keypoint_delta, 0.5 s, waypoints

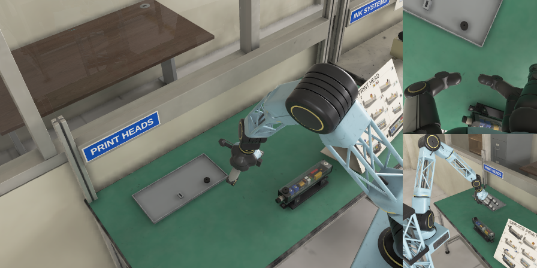R 41 1165 1021, -17 96 20, 54 -8 84, 33, tips 0 -29 157, 30 124 157, 0 27 160, -30 125 157. Base. Camera 1279, -6 68 73, 100 8 0

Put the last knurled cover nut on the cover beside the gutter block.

R357535578534507461559511453t500500500i500500500m500500500r500500500 B500500500
